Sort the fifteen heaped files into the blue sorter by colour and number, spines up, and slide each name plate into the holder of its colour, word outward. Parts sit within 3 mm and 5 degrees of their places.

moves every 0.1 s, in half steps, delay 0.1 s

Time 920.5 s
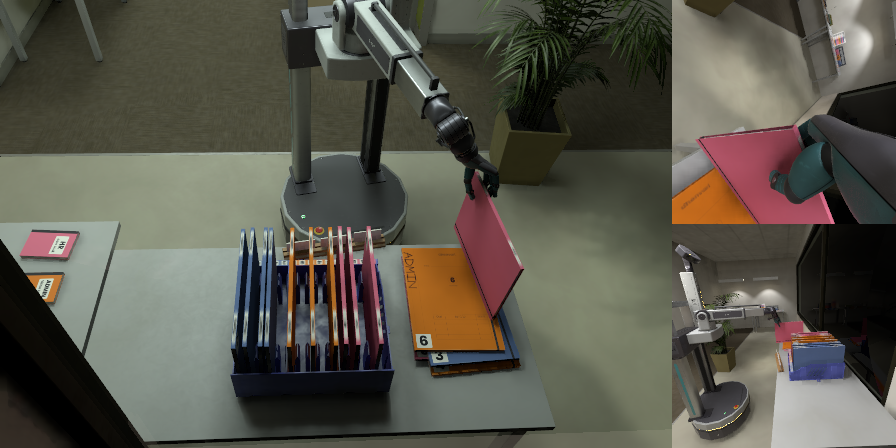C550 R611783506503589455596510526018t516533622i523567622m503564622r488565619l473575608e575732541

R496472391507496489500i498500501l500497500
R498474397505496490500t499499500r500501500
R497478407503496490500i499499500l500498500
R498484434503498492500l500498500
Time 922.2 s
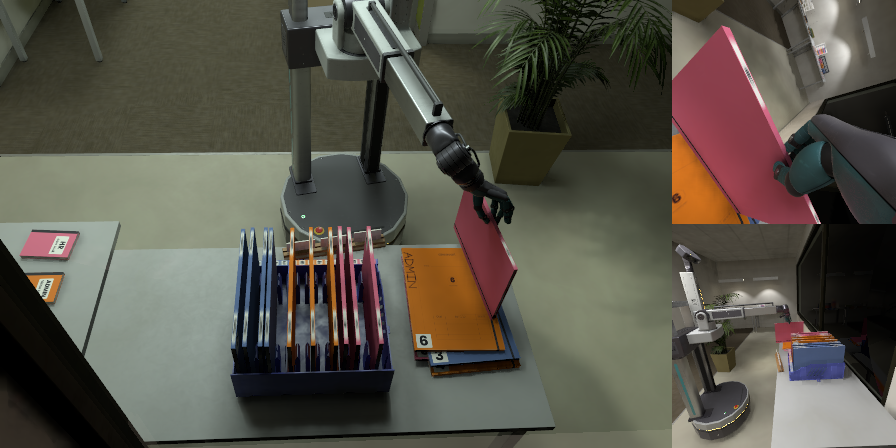C550 R611777481513591460595500530004t518547619i522567623m504564624r486596619l473576607e572729514

Rt505529479i499482496m501490495r499517495
Rm500487494r499517494
Rt505528479r499516492
Rr499516491
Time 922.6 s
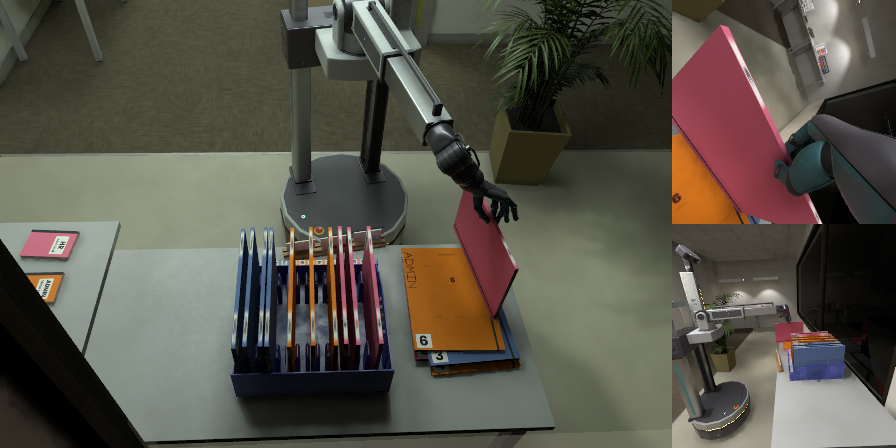C550 R611777481513591460595500530003t518546619i522566623m504564623r485617613l473576607e572729514

hold
R498494500
R492470499
R482442500
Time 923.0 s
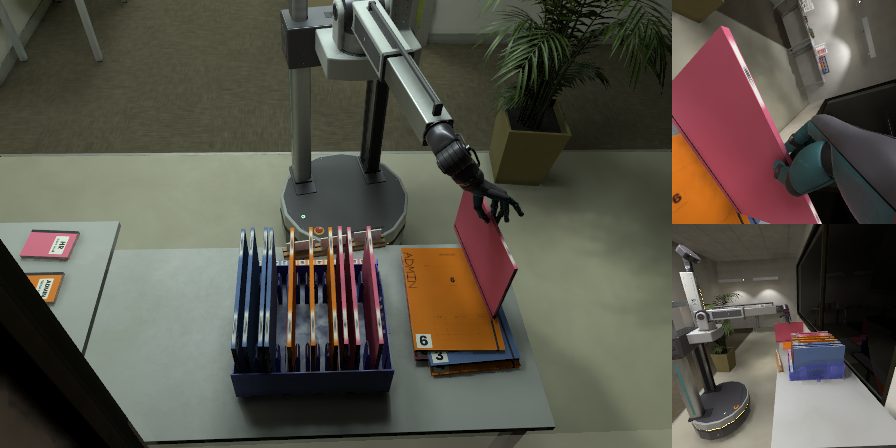C550 R610775481512591460595500530003t518546619i522566623m503563623r484628606l473576607e572727514

R454418502
R425408503500502502500
R409402501
R409404501
